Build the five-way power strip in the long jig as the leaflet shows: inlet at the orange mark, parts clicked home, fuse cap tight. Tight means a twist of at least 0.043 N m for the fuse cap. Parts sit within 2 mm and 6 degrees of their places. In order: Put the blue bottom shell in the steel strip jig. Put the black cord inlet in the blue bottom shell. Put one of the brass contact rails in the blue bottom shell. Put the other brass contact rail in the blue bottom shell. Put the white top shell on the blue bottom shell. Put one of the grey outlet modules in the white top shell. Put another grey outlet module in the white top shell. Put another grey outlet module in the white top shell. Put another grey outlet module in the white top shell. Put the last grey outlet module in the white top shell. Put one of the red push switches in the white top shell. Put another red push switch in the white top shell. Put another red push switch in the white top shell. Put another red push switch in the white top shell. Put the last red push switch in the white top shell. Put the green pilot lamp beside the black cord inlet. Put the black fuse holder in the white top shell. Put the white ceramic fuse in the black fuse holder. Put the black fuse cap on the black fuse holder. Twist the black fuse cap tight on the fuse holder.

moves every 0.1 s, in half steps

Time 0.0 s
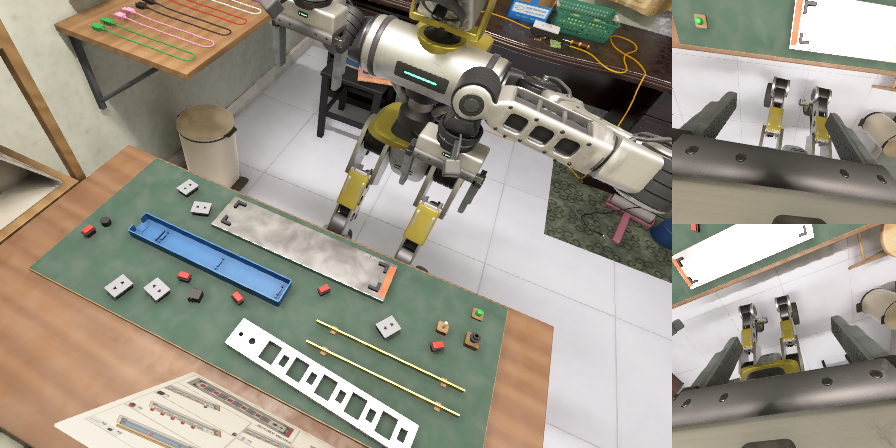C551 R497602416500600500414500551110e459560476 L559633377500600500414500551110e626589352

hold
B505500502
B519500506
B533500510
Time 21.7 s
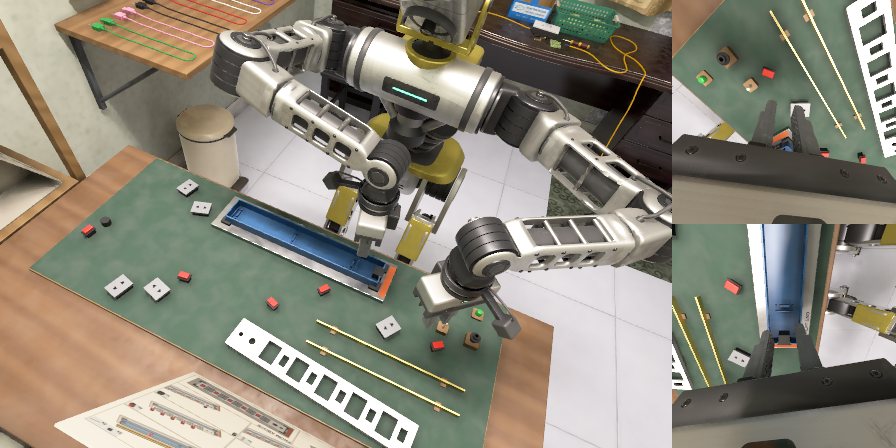C551 R528656362500600500515500599027e468589401 L556653321501600500407501462020e625601338

R406474544502458500500 L436552472500426502500
R402484545500458500500 L450558479500432502500
R402492545500458500500e427504578 L467560485498440500500
R402498543502458500500e432508582 L479558492498448500500
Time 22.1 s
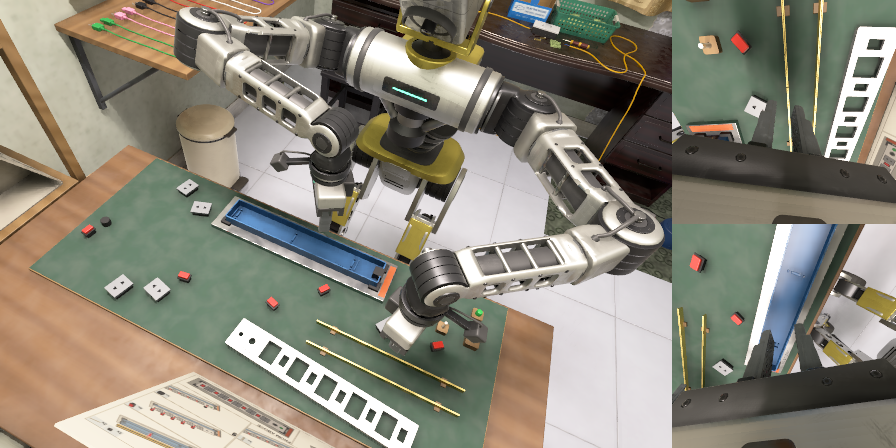C551 R507652372501600499483501599027e450589417 L544665316501600500438501421020e613606335

R400500543502458502500e440514585 L490550495498458502500
R400500545502456502500e446518589 L496538498500468502500
R402500545500456500500e453518594 L500522500500482500500
R402502545502458500500
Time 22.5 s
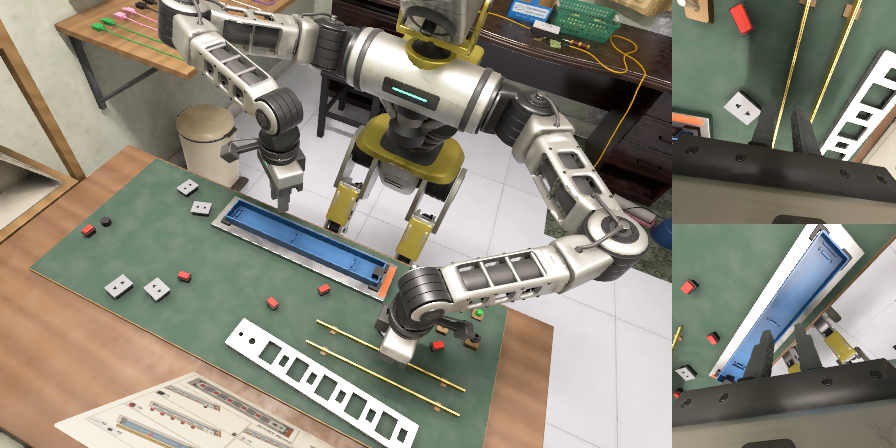C551 R485652382501600500452501588027e438593437 L543673315500600500459500409020e612609335

R400500543502458500500
R400500543500458500500
R402500543500458502500
R402500543500458502500
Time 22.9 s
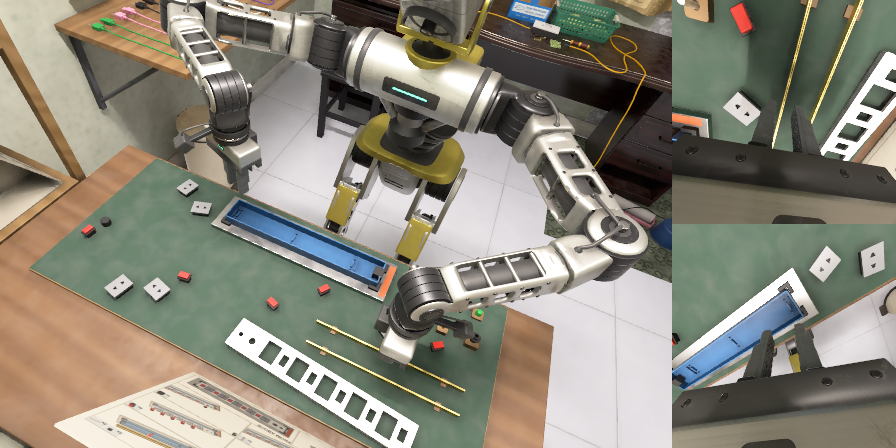C551 R463652391501600500427501569027e432598457 L543674316501600500459500409020e612609335

R404500541502458502500
R412504540502460500500
R433512530500468500500
R456520518500478502500
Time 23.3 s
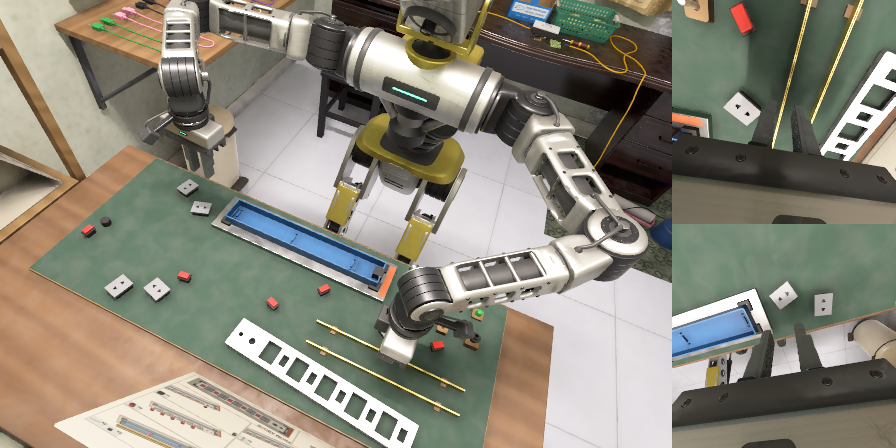C551 R444653400501600500411501546027e433603471 L543674316500600500459500409020e612609335

R479514508502488502500
hold
R502502500500500500500
hold
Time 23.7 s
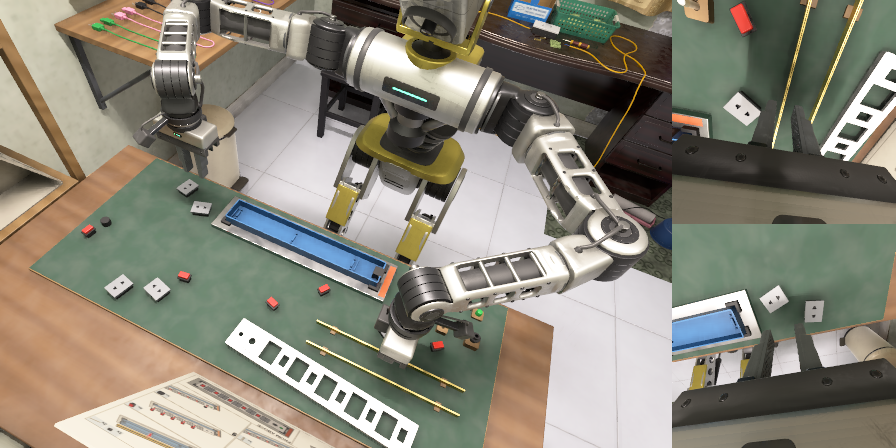C551 R441655401500600500409500541027e433603472 L543674315500600500459500409020e612609335

R500500500 L500502500
L500518500
L500530502
L500524502
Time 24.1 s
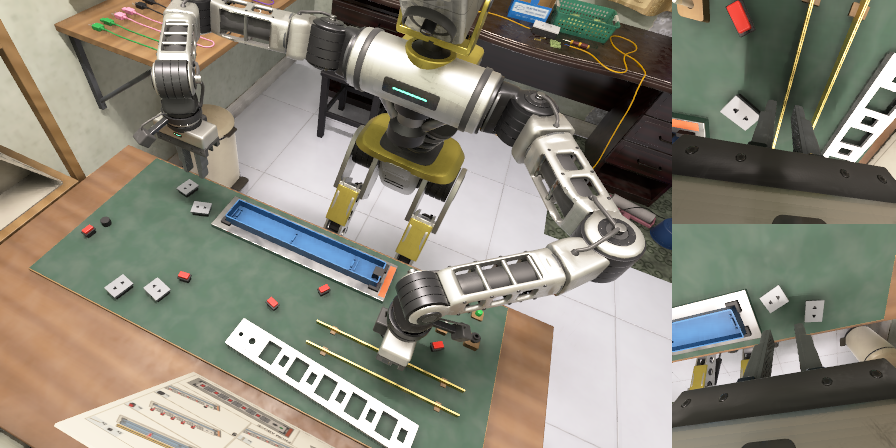C551 R441655401500600500409500541027e433603472 L543677316501600500459500409020e611611335

L500510500500500502500
L500502500
hold
L500498500500500500480
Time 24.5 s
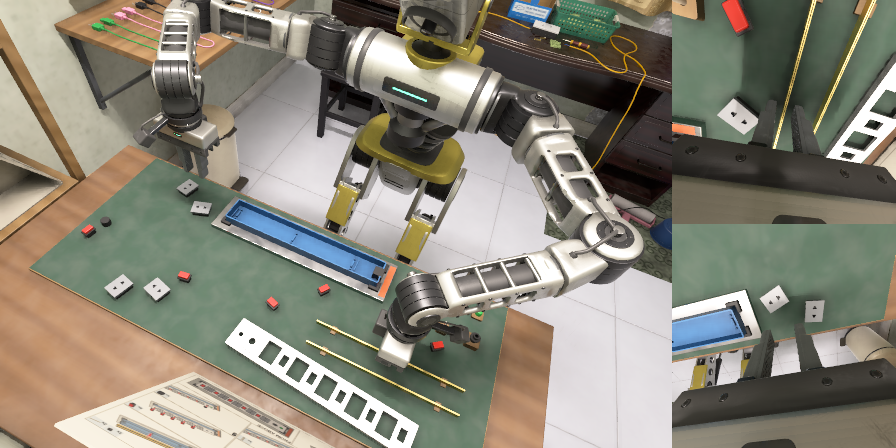C551 R441655401500600500409500541027e433603472 L543678316500600500459500409020e612612335

hold
L500500500
hold
L500496500
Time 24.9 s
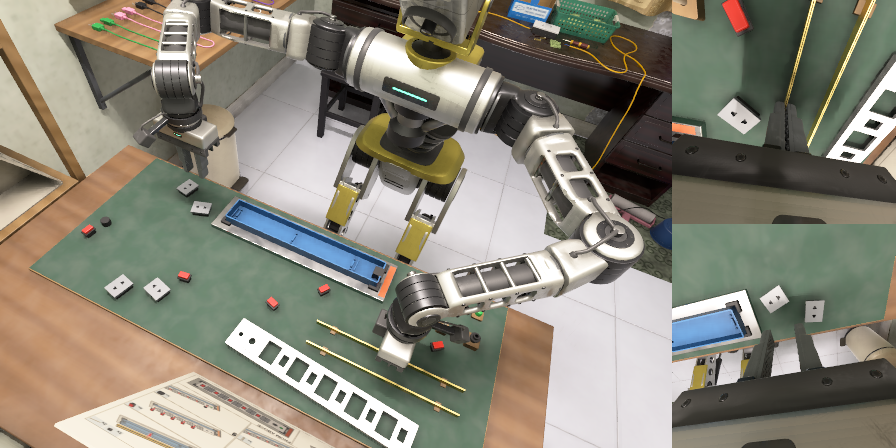C551 R441655401500600500409500541027e433603472 L543678316500600500459500409002e612612335

L498474504
L491452513
R500500500 L472448538
L452458562e466472499
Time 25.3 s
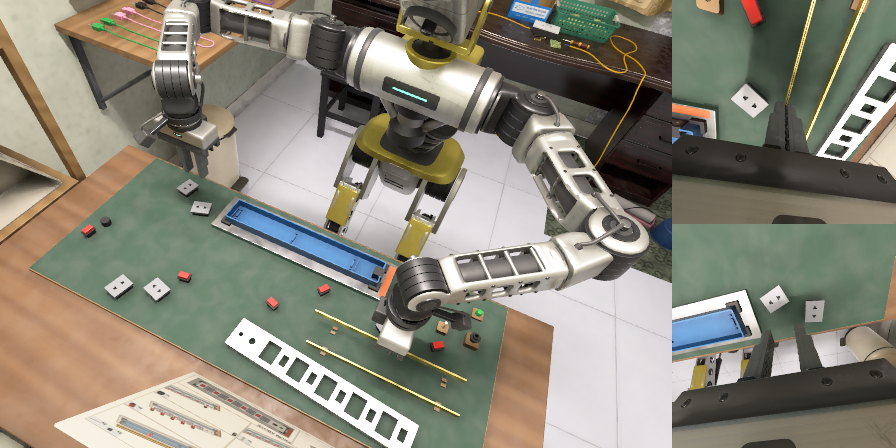C551 R442655401500600500409500541027e433603472 L542671318500600500459500409002e611608335

Re500492500 L441476577e452480500
L440490583
L438496583
L438502583
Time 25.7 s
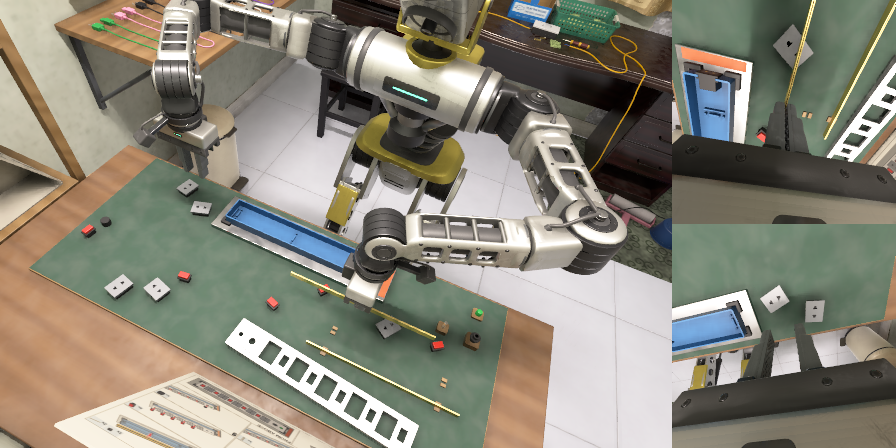C551 R442655401500600500409500541027e433602472 L527667337500600500459500409002e599605335

L438500585
L438500583
L438500583
L438500583
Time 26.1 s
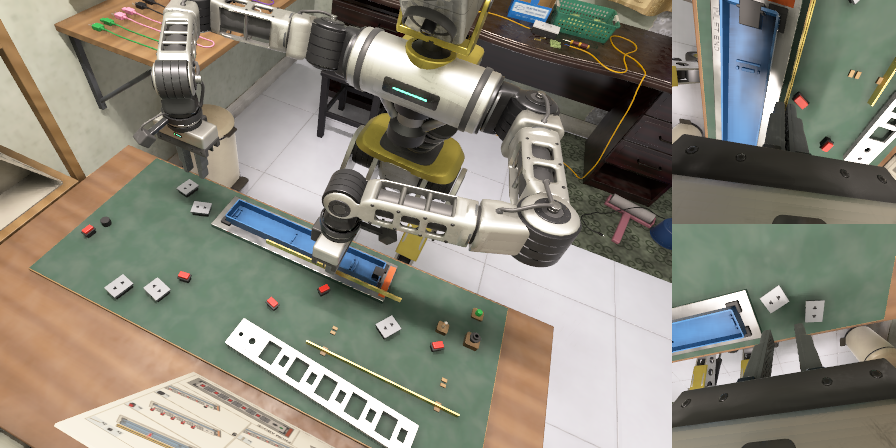C551 R442655401500600500409500541027e433602472 L514667356500600500459500409002e583606337

L438500583
L438500583
L441500579
L448502570
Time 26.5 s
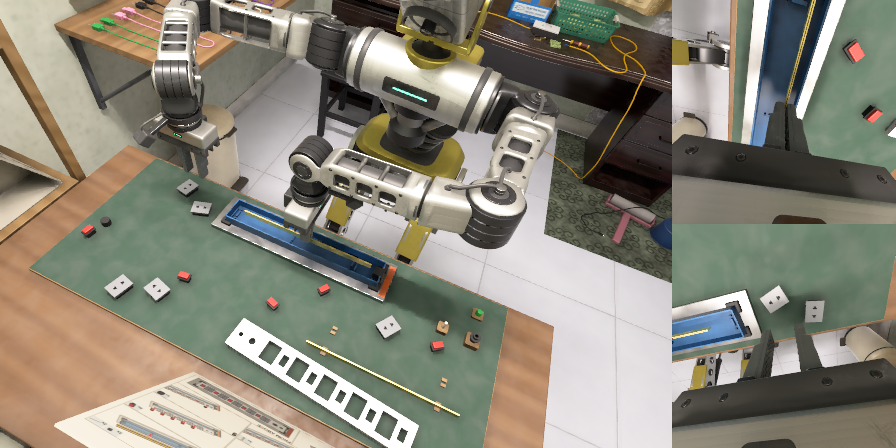C551 R441655401500600500409500541027e433602472 L500667374500600500459500409002e566606345

L470520541
L491534513
L500526500
hold
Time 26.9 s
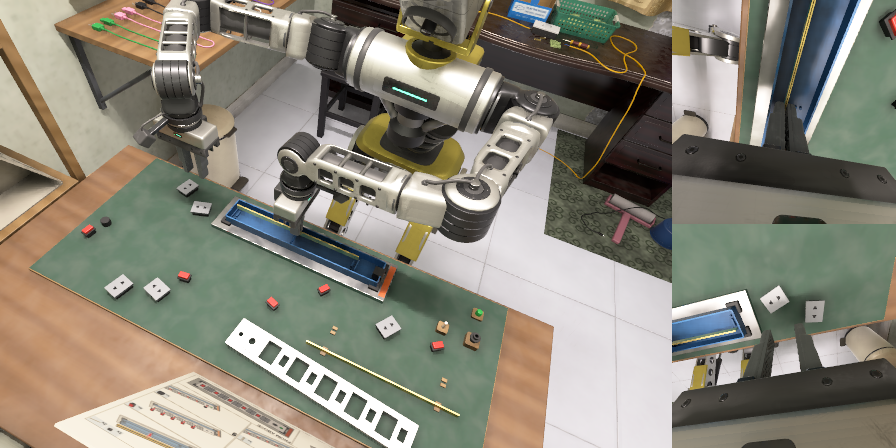C551 R442655401500600500409500541027e433602472 L496672379500600500459500409002e561609348

L500502500
hold
hold
L500502500
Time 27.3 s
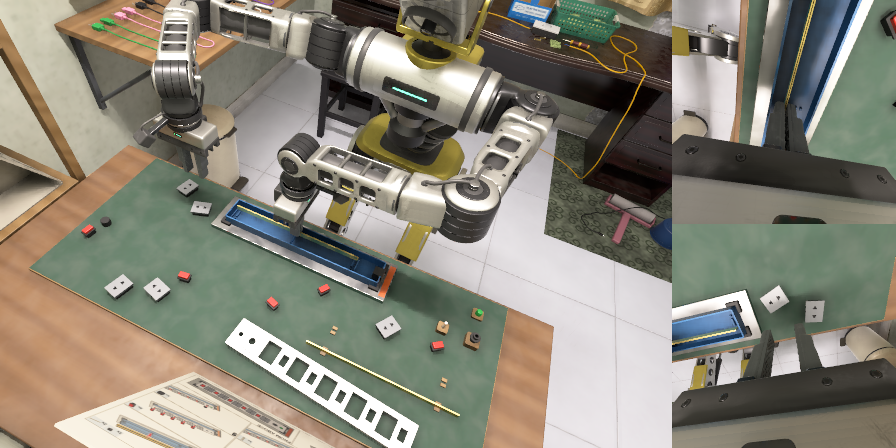C551 R441655401500600500409500541027e433602472 L496672379500600500459500409002e561609348

L502504502
L502506502
L500508500
L500508500
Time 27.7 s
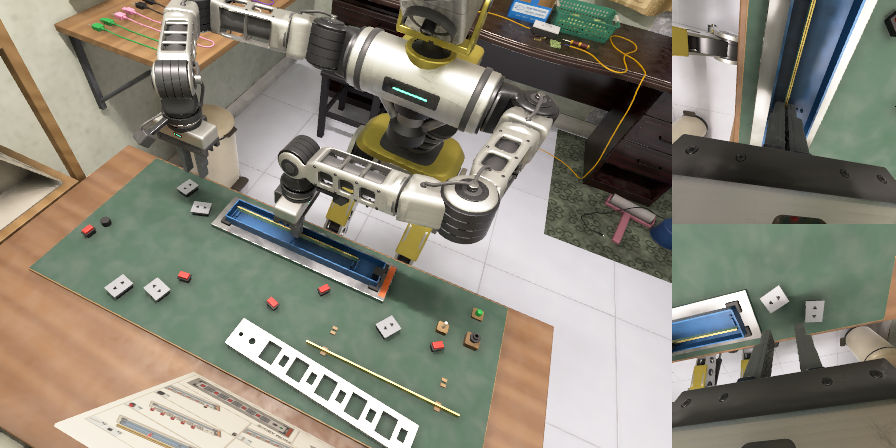C551 R441655401500600500409500541027e433602472 L496674379500600500459500409002e561610348

L500508500
hold
hold
hold
L500500500500500500510
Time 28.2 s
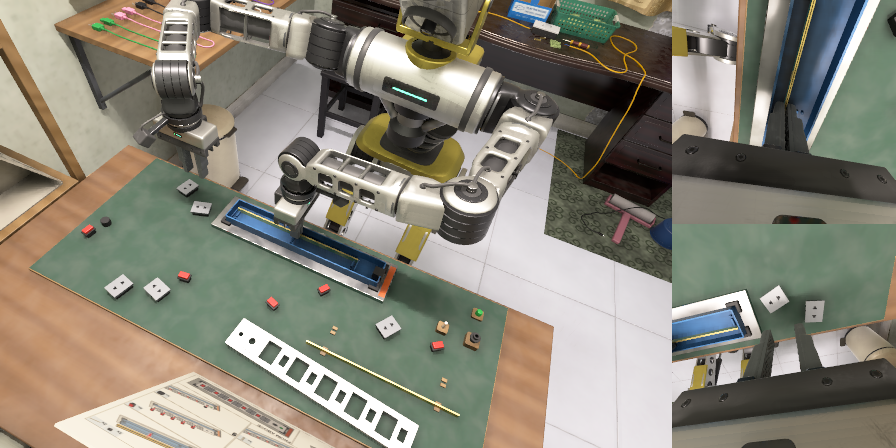C551 R441655401500600500409500541027e433602472 L496674379500600500459500409002e561610348

L500500500500500500508
hold
hold
L500486498
L502460496
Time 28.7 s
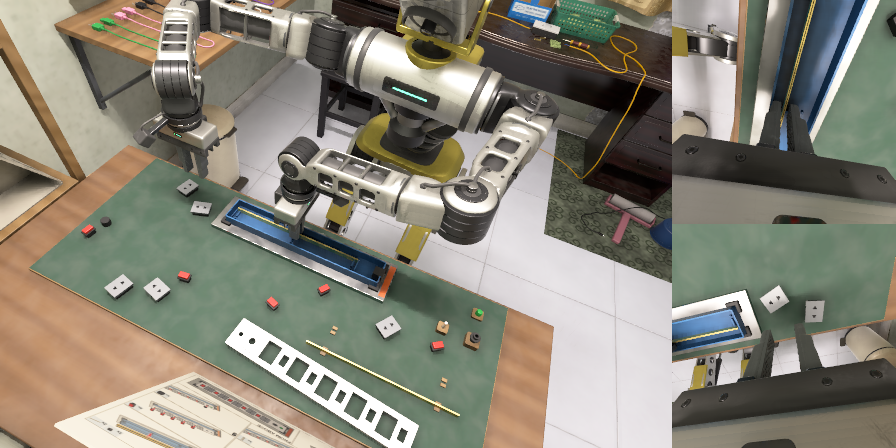C551 R441655401500600500409500541027e433602472 L496673379500600500459500409009e561610348

L514456475
L536476439
L550494412
L555500407
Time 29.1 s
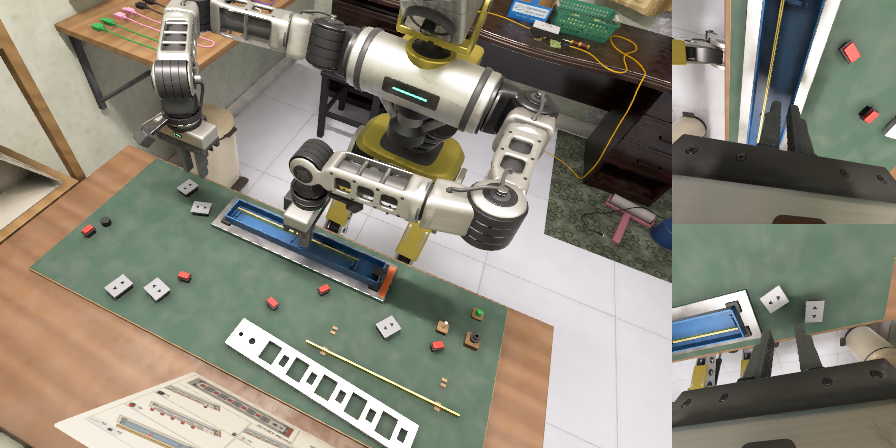C551 R442655401500600500409500541027e433602472 L503667367500600500459500409009e571607342

L553502406
L553502406
L555500407500500498511
L554500409
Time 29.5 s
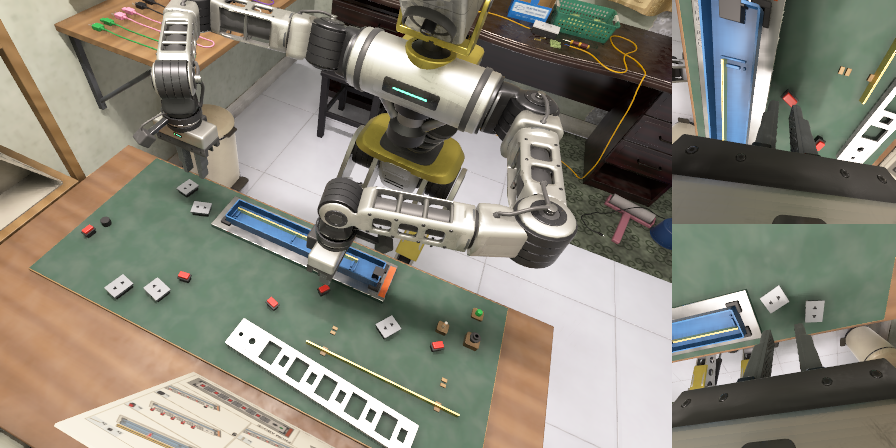C551 R441655401500600500409500541027e433602472 L513668349500600500459500409015e586607336

L552500408e559492489
L553500406498500500500
L553500406
L553500406
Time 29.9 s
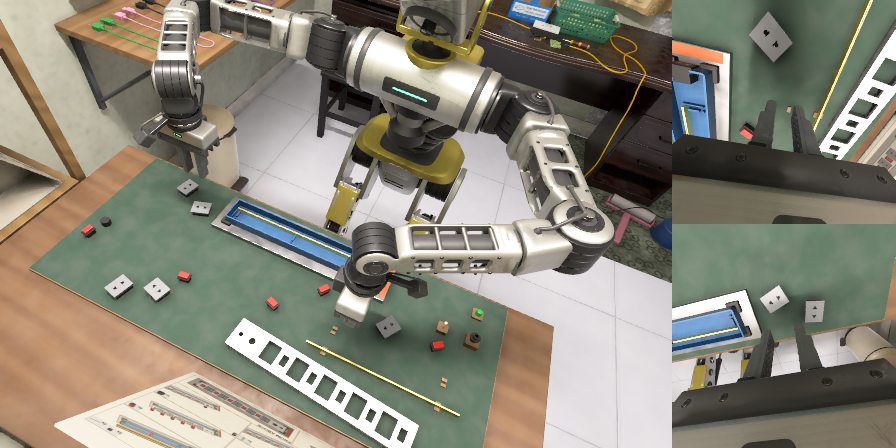C551 R441655401500600500409500541027e433603472 L525667329500600500459500409020e598606335

L552504408
L550508412
L540520431
L524532458
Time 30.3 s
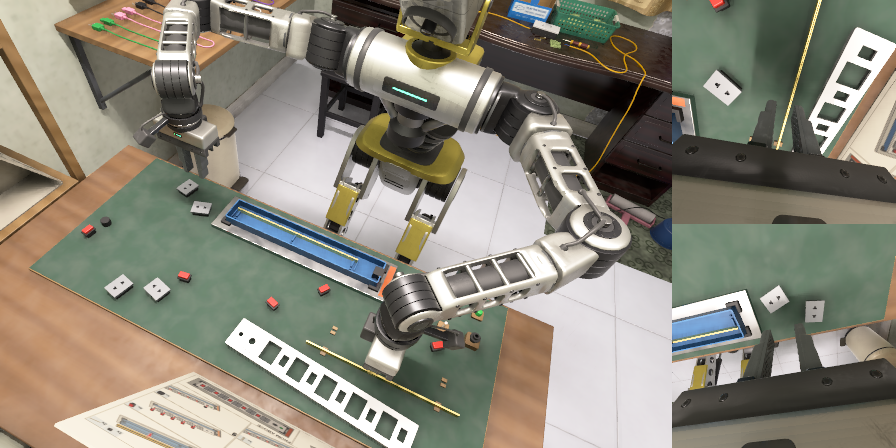C551 R442655401500600500409500541027e433602472 L536669309500600500459500409020e604608334

L512528477
L505514492
hold
hold
